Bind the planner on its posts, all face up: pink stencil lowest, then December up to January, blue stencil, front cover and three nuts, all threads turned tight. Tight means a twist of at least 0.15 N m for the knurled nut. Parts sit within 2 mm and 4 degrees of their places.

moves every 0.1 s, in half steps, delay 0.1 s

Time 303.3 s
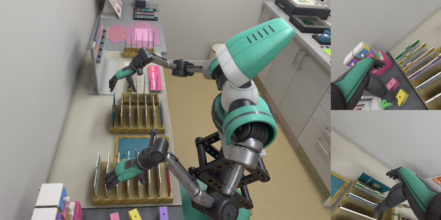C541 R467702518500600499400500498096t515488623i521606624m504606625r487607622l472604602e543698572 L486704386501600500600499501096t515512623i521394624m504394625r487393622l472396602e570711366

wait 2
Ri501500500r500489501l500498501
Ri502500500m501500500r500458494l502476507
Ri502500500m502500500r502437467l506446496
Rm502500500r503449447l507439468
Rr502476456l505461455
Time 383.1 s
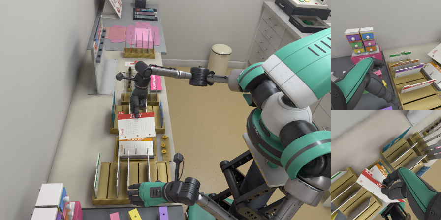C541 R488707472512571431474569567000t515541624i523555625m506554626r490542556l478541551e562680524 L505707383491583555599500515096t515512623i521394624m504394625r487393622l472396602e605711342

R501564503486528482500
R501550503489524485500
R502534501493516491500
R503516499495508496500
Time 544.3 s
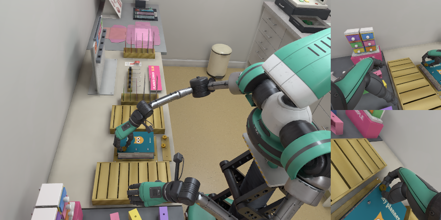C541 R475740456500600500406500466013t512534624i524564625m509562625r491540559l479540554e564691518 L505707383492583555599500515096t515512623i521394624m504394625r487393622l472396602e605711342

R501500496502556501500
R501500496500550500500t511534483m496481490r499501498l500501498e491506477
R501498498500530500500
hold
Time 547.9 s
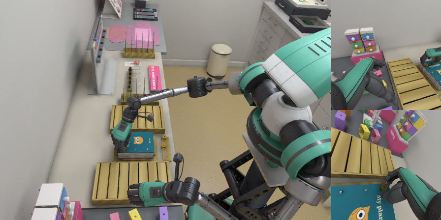C541 R475740455500600501444500417017t515532624i524566626m507563626r490541565l479539560e560687515 L505707383492583555599500515096t515512623i521394624m504394625r487393622l472396602e605711342

R502500501500552500500t505534484i497481493m499481491
R502500501500552500500t505532485i497483494r500500497l501500497
R502498501500550500500t507530486m499484492r500500497
R503498499500550500500t507526489i498486496m498486494l501501498
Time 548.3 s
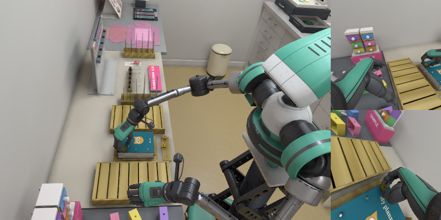C541 R475740455500600501420500440013t512534623i524564625m507561625r490541562l479539556e563688518 L505707383492583555599500515096t515512623i521394624m504394625r487393622l472396602e605711342

R501500498500552500500t507522492i498488497m498488495r500500497l500500498
R501500498500552500500t508523491i498487496l500500498
R501500496500550500500t508525490i497486495r500501497l500500498
R501500496500536500500t509528487i496483493m500489494l500501498
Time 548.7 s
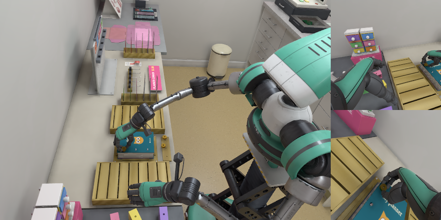C541 R475740455500600500402500479012t512535623i525564625m505559624r490541558l479539553e564690517 L505707383492583555599500515096t515512623i521394624m504394625r487393622l472396602e605711342

R501498498500516500500t509531485i496482493m500487494
Rt509532485i496481493r499501498l500501499
Rl500501499
R499498497500502500500r499501499
R499500497500518500500e494498493
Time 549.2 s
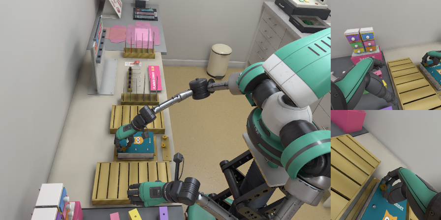C541 R475740455500600500401500486011t512535623i525564625m505557624r490542556l478541551e564691516 L505707383492583555599500515096t515512623i521394624m504394625r487393622l472396602e605711342

R501500496500542500500
R501500496500556500500t510531484i496480492m501489494l500501500
R500500496500560500500
R500498496500562500500
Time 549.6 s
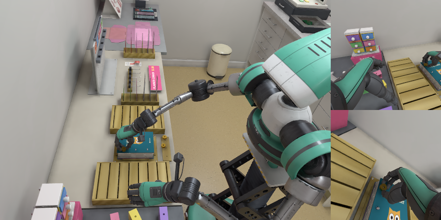C541 R476741455500600500401500517010t512535623i525564625m505557624r490542556l478542551e562693510 L505707383491583555599500515096t515512623i521394624m504394625r487393622l472396602e605711342

R500498496500562500500
R500498496500562500500
R500498496500560500500
R497498497502544501500t511531485i495479492r500501500e485490454
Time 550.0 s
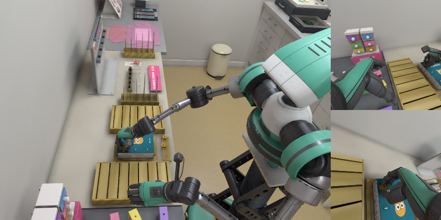C541 R476741454500600500419500558011t512535623i526564625m506558624r490542556l478542551e559694498 L505707383491583555599500515096t515512623i521394624m504394625r487393622l472396602e605711342

hold
hold
hold
R500500500t512531484
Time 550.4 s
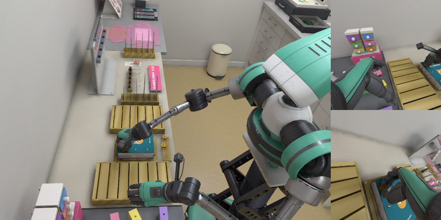C541 R476741454500600500427500569011t512535623i526564625m506558624r490543556l478542551e558693496 L505707383491583555599500515096t515512623i521394624m504394625r487393622l472396602e605711342

hold
hold
R498500499
Rt512531484i494478491
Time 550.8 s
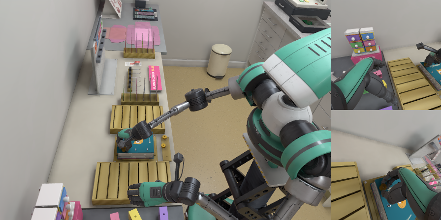C541 R476741454500600500427499569011t514535623i526564625m506558624r490543556l478542551e558693496 L505707383491583555599500515096t515512623i521394624m504394625r487393622l472396602e605711342

R500500500
hold
Rt509531484m500491495
hold
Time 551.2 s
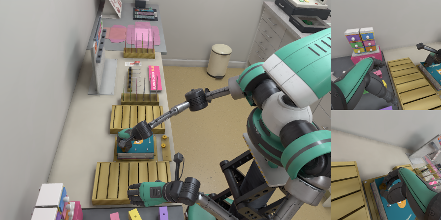C541 R477741454500600501427499569011t519535623i522566625m506555624r490543556l478542551e558693496 L505707383491583555599500515096t515512623i521394624m504394625r487393622l472396602e605711342

Rt504528487i499479492m500494496
R496498499500498500500t502513495i500490497m500497498
R493498497500492500500t500499500i499500500m499500500
R493498497498488499500t500499500i499501500m500501500
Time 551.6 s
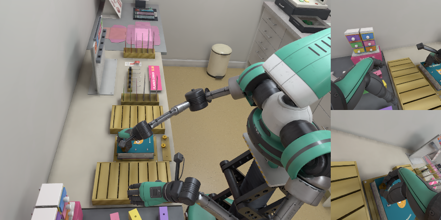C541 R477741455500600501426499568012t519534623i523567625m506555623r490543556l478542551e558693497 L505707383491583555599500515096t515512623i521394624m504394625r487393622l472396602e605711342

R494498498498484499500t500499500i499502500m500503500
R496498499500460500500t500499500i500503500m501503500
R496496499500428500500t500498500i499504500m501505501
R498498499501408498500t498492500i500506500m501513501r500498503l501498503
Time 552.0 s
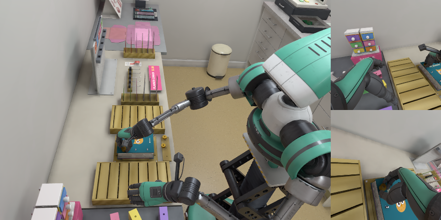C541 R476740455500600500413500548018t519531624i522569626m506558624r490543556l478542551e560693505 L505707383491583555599500515096t515512623i521394624m504394625r487393622l472396602e605711342

R498498499499404497500t497491500i501503500m501515501r500499503l500499503e518482571
R499500502499404497500t497494501i502500500m501513501r500498506l500499504
R499500504498404499500t498499501i502497500m500503501r500499504
R499500504497408501500m500498501r500500502l501498504
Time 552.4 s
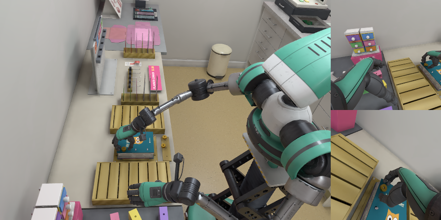C541 R475740454501600501402501479036t516522624i523573626m507574625r490541561l478541555e563689517 L505707383491583555599500515096t515512623i521394624m504394625r487393622l472396602e605711342

R499498504498412499500r500500502e492474514
R499498504498412499500t499502500i500498500m500496500r500499504l501499503
R497498503498412499500t500506499i500497499m500498499r500499503
R496498500498414499500t500501500i500498500m500498500r500500502
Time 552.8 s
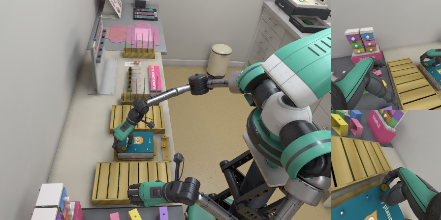C541 R475740455500600501437501422030t515524625i524570626m507570626r490540565l478539559e560685516 L505707383491583555599500515096t515512623i521394624m504394625r487393622l472396602e605711342

R496500499500418500500r500500501
R498500499500422500500
R501498498500450500500
R501500498500480500500
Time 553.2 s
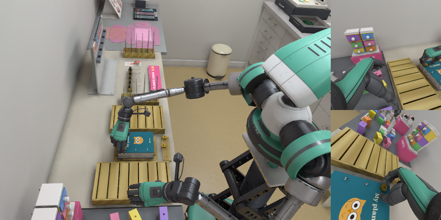C541 R474740455500600500490500401028t515525625i524568626m507568626r490540566l479539559e552681501 L505707383491583555599500515096t515512623i521394624m504394625r487393622l472396602e605711342

hold
hold
hold
hold
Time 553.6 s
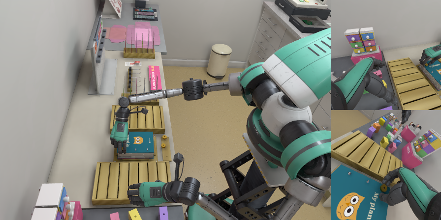C541 R475740455500600500494500400028t515525625i524568626m507568626r490540566l479539559e552681499 L505707383491583555599500515096t515512623i521394624m504394625r487393622l472396602e605711342

R499500502500504500500t500506500i500494500m500494500
R499498502500512500500
R499498502500520500500t500506500i500494500m500494500
R501500503500530500500t500505499i499500499m500494499
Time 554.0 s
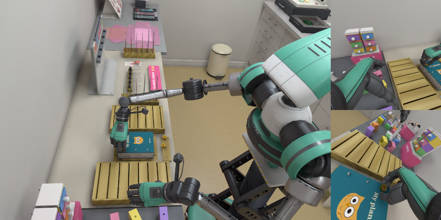C541 R474740454500600500488500401020t515530625i524565626m507564626r490540566l479539559e553682503 L505707383492583555599500515096t515512623i521394624m504394625r487393622l472396602e605711342

R501500503500538500500t500505499m500499499
R503502503500546500500t501512496i498491497m499494497r500500499e525510552
R504502501499550502500t503524491i498483495m499487494r500500497l500500498
R504500501499552502500t505531486i497478493m499483492l501500497
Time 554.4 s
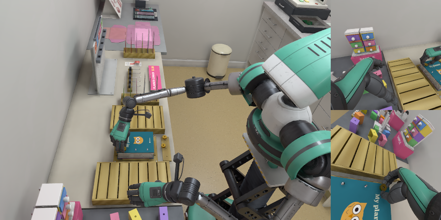C541 R474740455500600500459500409015t513533624i524565625m506562625r490540566l479539559e558685513 L505707383492583555599500515096t515512623i521394624m504394625r487393622l472396602e605711342

R504500501500552500500t508533484i497478492m499483491r500500497
R503500499500552500500t510533484m499484492r500500497l501501497
R503500499500552500500r500500497
R503498499500552500500t513531485m500486493r500500497l500500498
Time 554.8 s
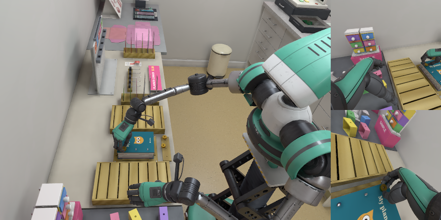C541 R475740455500600500427500431009t508536623i527562625m506559624r490540562l479540555e562685519 L505707383492583555599500515096t515512623i521394624m504394625r487393622l472396602e605711342

R503498499500554500500t515531485i494480492r500501497l500500498
R504498495500554500500i493474490m500495499l500501498
R505498491502552501500t511527487i494478492m499493497r500501498l500501498
R508500490503550499500
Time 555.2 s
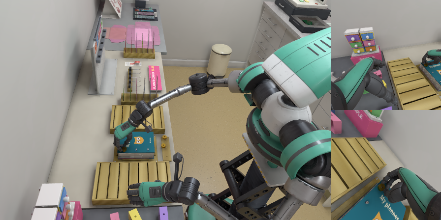C541 R474740457499600500406499466000t510543620i520560625m506552622r490541558l479540553e563687519 L505707383492583555599500515096t515512623i521394624m504394625r487393622l472396602e605711342

R503498497498480499500i501481492m499489494r500501498l500501498
Rt509525487i497480492m499488494
R506500496500482500500m499486493
Rt505519490r499501499
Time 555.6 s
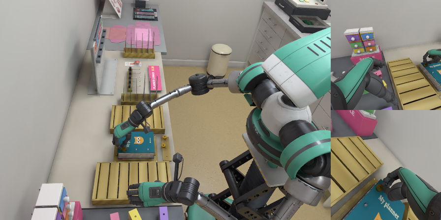C541 R473740457499600500407499463000t515551618i523557625m505555623r490542556l478542551e563686520 L504707383492583555599500515096t515512623i521394624m504394625r487393622l472396602e605711342

hold
Rm499485493
R503498499500500500500t504518489i498481492r500501500
hold
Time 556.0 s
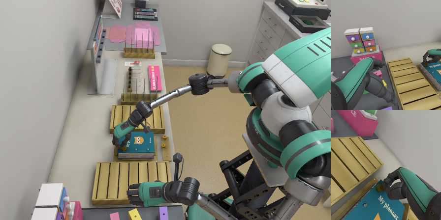C541 R473740457499600500407499463000t515553618i522557625m504553623r490542556l478542551e563686520 L504707383492583555599500515096t515512623i521394624m504394625r487393622l472396602e605711342

Rm501489494
Rm501494497
R502498501500500500500t503516491i496480492
hold
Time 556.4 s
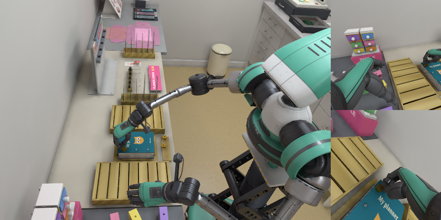C541 R473740457498600500407498463000t517555618i524557625m505542618r490543556l478542551e563686520 L505707383492583555599500515096t515512623i521394624m504394625r487393622l472396602e605711342

Rt502517490m499496499
hold
Rm498494497
Ri491484493
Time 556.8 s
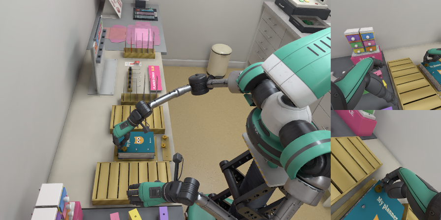C541 R472740457498600500407498464000t519557617i529553625m506543620r490543556l478542551e563686519 L504707383492583555599500515096t515512623i521394624m504394625r487393622l472396602e605711342

R510500495501496498500t500512492i492485494m498497497
R515502493499490497500t499497500i495494498m498506501r500498502l501499503
R518504492500484496500t499475507i498508501m500519504r500498506
R519504490501482496500t499464510i498517502m500527506l501498507
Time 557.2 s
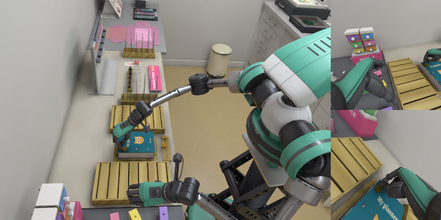C541 R473740457498600499409498459000t517554617i527558626m504549620r490541558l479541553e563686520 L504707383492583555599500515096t515512623i521394624m504394625r487393622l472396602e605711342

R514502492501472498500t499466508i499514500r500499504l500499504
R512504496501448496500t501464507i498510499m501513502r500500502
R511506500501428496500t504468508i499498499m501500501r500500502l500500502
R504502501499420497500t504479502i499499499m501500500r500500502
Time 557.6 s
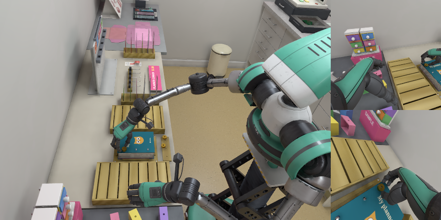C541 R475740456500600500429500430035t515520625i525571626m505570625r490541563l478540557e562685519 L505707383491583555599500515096t515512623i521394624m504394625r487393622l472396602e605711342

R497496501498420499500t500501500m501499500r500500502
R496500499498420499500t499507499i499499499r500500502l500500501
R496500499500432500500t499509499i499497499
R500498500499462502500
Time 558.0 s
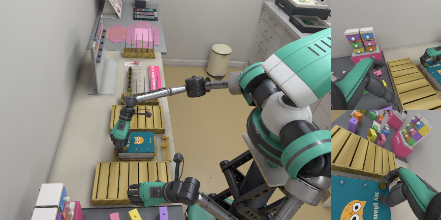C541 R474740456500600499477499403033t515522625i524571626m506569625r490541565l478539559e555683506 L505707383492583555599500515096t515512623i521394624m504394625r487393622l472396602e605711342

Rt500503500i499497500m500500501
Ri499497500
hold
R502500501i500495499
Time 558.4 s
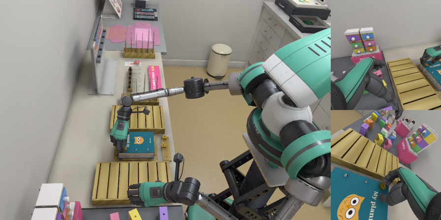C541 R474740456499600499482499402031t516524625i523571626m506569625r490541566l478539559e554682505 L505707383491583555599500515096t515512623i521394624m504394625r487393622l472396602e605711342

R505502498503498499500
R508502495503496499500
R508502495503500499500t499507500i500498500m500495500
R505500498501510498500
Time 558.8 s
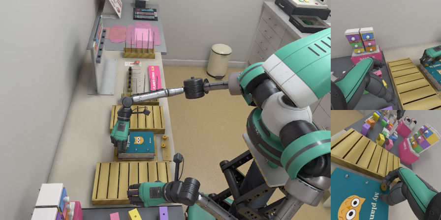C541 R475741455500600501483501401027t515526625i524568625m506568626r490541566l478539559e554683505 L505707383492583555599500515096t515512623i521394624m504394625r487393622l472396602e605711342

R502500501500520500500t500507500i500501500m500495500
R501500503500530500500t500506500m500499500
R502500501500536500500t500506500
R503500499500542500500t501506498i500497499m500495498
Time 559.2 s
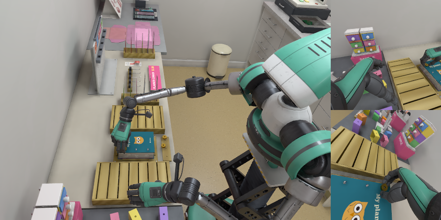C541 R475741455501600501463501407019t515533625i524568625m506566626r490541566l478539559e558685511 L505707383492583555599500515096t515512623i521394624m504394625r487393622l472396602e605711342

R503500499499546502500t502518493i499490498m500488496r500500498l501500498e519500539
R503500499499548502500t503520492i499489498m500487495r500500497
R503498499500548500500t504523490i498489497m499486494l501501497
R501498498500548500500t505524490i498489497m499485494r500500497
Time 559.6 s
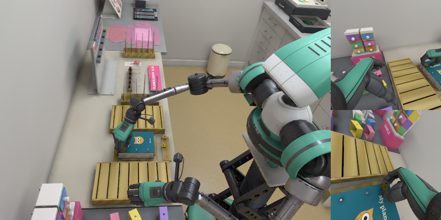C541 R476741455500600501433501426015t512535624i524565625m506565626r490541563l479540557e561685518 L505707383492583555599500515096t515512623i521394624m504394625r487393622l472396602e605711342

R500498500500548500500t507526489i498489496m499484493r500500497l501500498
R500498500500548500500t509529487i498488496m500483492l500500498
R501498498500538500500t509532484i497485495m500482491r500500497l500500498
Rt510533483i497484494l500500498
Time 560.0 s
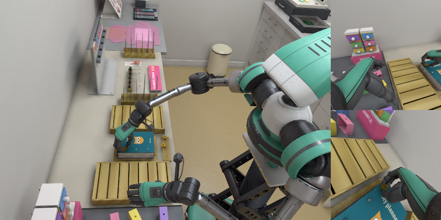C541 R476741455500600500413500451013t512536623i524565625m507562624r490540560l479540554e563685520 L505707383492583555599500515096t515512623i521394624m504394625r487393622l472396602e605711342

Ri497483494m499485493r500501497l500501498
Rt510533484l500501498
hold
R501498496498498499500t506517494i498491498m499492497
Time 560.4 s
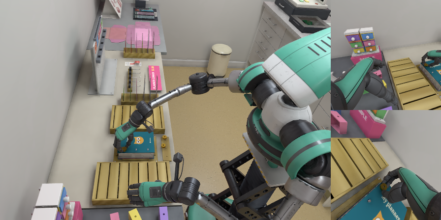C541 R476741455500600500412500453012t512536623i525565625m507562624r490541557l478541552e563685520 L505707383492583555599500515096t515512623i521394624m504394625r487393622l472396602e605711342

R501498496498494499500t500500499i500500501m501500500r500499501l500499501
R501498496500488500500t500499500i500501500m500501500
R502496494501484498500t500499500i500502500m501501500
R502496494501470498500t500499499i500502499m500502499
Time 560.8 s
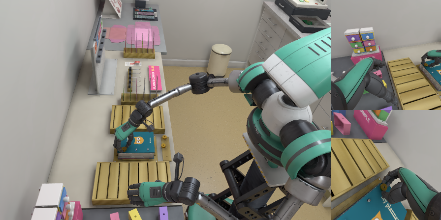C541 R476740455500600500416500446017t511533624i525567625m507564625r490540558l478540553e562685520 L505707383492583555599500515096t515512623i521394624m504394625r487393622l472396602e605711342

R501496496501446498500t501499500i500503500m500502500
R501496498498428499500t501496500i500504500m500504500r500500501l501500501
R500496500498424499500t503493500i500502500m500504500r500500502l501499502
R497498501500422500500t503492500i499500500m499504500r500501504l501498503
